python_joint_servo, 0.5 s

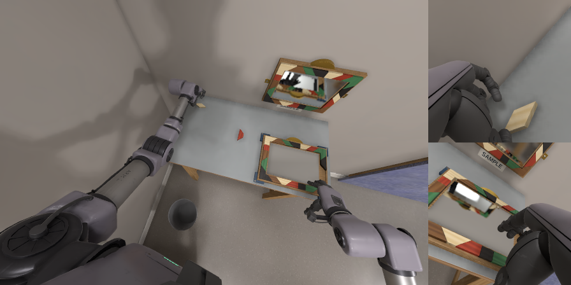R joints -7 56 128 -141 72 -148, 396 -305 140, 0 0 -100, 100 0 0, 96, tips 15 -12 123, 26 105 124, 5 106 125, -16 106 122, -40 102 103. L joints 42 10 51 17 -57 -16, 692 355 40, 0 0 -100, -99 12 0, 25, tips 16 -19 109, 23 -73 110, 5 -44 74, -11 -41 66, -27 -38 60. Torso joints 528. Base. Head 25 67. Camera 213 25 757, 35 17 -92, 42 -91 0
right.servo_j([-0.128, 0.985, 2.226, -2.463, 1.252, -2.577])
right.gripper.move(0.096)
right.move_thumb(0.015, -0.012, 0.123)
right.move_index(0.026, 0.105, 0.124)
right.move_middle(0.005, 0.106, 0.125)
right.move_ring(-0.016, 0.106, 0.122)
right.move_little(-0.040, 0.102, 0.103)
left.servo_j([0.733, 0.175, 0.885, 0.293, -1.003, -0.279])
left.gripper.move(0.025)
left.move_thumb(0.016, -0.019, 0.109)
left.move_index(0.023, -0.073, 0.110)
left.move_middle(0.005, -0.044, 0.074)
left.move_ring(-0.011, -0.041, 0.066)
left.move_little(-0.027, -0.038, 0.060)
torso.move(0.528)
base.move(0.000, 0.000, 0.000)
head.move(0.437, 1.170)

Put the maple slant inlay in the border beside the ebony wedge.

right.servo_j([-0.128, 0.984, 2.226, -2.463, 1.253, -2.578])
left.servo_j([0.747, 0.153, 0.768, 0.303, -0.899, -0.312])
left.gripper.move(0.015)
left.move_thumb(0.016, -0.024, 0.108)
left.move_index(0.023, -0.064, 0.110)
head.move(0.436, 1.170)
